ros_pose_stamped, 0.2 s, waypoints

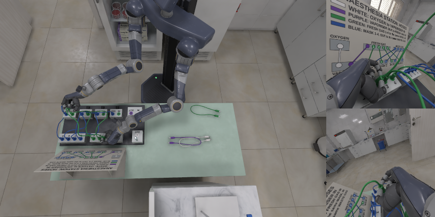R 772 -63 1021, 77 34 -54, 41 -91 0, 2, tips 18 34 106, 19 57 109, 7 45 63, -10 42 56, -22 41 51. L 755 119 823, 48 -70 -53, -83 -56 -2, 2, tips 19 -34 106, 23 -56 108, 7 -45 63, -10 -43 56, -22 -42 50. Base. Camera 676 531 1963, -29 -21 -93, -68 73 4
right_pose: {position: {x: 0.7720, y: -0.0631, z: 1.0208}, orientation: {x: -0.859, y: -0.185, z: -0.467, w: 0.100}}
right_gripper: {position: 0.0018}
right_thumb: {thumb_x: 0.0176, thumb_y: 0.0340, thumb_z: 0.1063}
right_index: {index_x: 0.0188, index_y: 0.0566, index_z: 0.1086}
right_middle: {middle_x: 0.0065, middle_y: 0.0450, middle_z: 0.0630}
right_ring: {ring_x: -0.0104, ring_y: 0.0425, ring_z: 0.0563}
right_little: {little_x: -0.0217, little_y: 0.0413, little_z: 0.0511}
left_pose: {position: {x: 0.7545, y: 0.1191, z: 0.8226}, orientation: {x: 0.771, y: -0.415, z: 0.430, w: 0.221}}
left_gripper: {position: 0.0021}
left_thumb: {thumb_x: 0.0186, thumb_y: -0.0338, thumb_z: 0.1061}
left_index: {index_x: 0.0228, index_y: -0.0564, index_z: 0.1075}
left_middle: {middle_x: 0.0066, middle_y: -0.0453, middle_z: 0.0629}
left_ring: {ring_x: -0.0098, ring_y: -0.0433, ring_z: 0.0558}
left_little: {little_x: -0.0222, little_y: -0.0423, little_z: 0.0504}
base: {forward: 0.0000, left: 0.0000, turn_left: 0.000}

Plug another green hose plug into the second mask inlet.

right_pose: {position: {x: 0.7721, y: -0.0629, z: 1.0208}, orientation: {x: -0.859, y: -0.185, z: -0.467, w: 0.100}}
right_gripper: {position: 0.0002}
right_thumb: {thumb_x: 0.0207, thumb_y: 0.0499, thumb_z: 0.0992}
right_index: {index_x: 0.0223, index_y: 0.0392, index_z: 0.0958}
right_middle: {middle_x: 0.0065, middle_y: 0.0450, middle_z: 0.0627}
right_ring: {ring_x: -0.0106, ring_y: 0.0428, ring_z: 0.0561}
right_little: {little_x: -0.0210, little_y: 0.0404, little_z: 0.0518}
left_pose: {position: {x: 0.7541, y: 0.1205, z: 0.8201}, orientation: {x: 0.780, y: -0.417, z: 0.414, w: 0.213}}
left_gripper: {position: 0.0000}
left_thumb: {thumb_x: 0.0198, thumb_y: -0.0462, thumb_z: 0.0998}
left_index: {index_x: 0.0210, index_y: -0.0445, index_z: 0.1000}
left_middle: {middle_x: 0.0066, middle_y: -0.0454, middle_z: 0.0626}
left_ring: {ring_x: -0.0099, ring_y: -0.0434, ring_z: 0.0557}
left_little: {little_x: -0.0221, little_y: -0.0424, little_z: 0.0505}
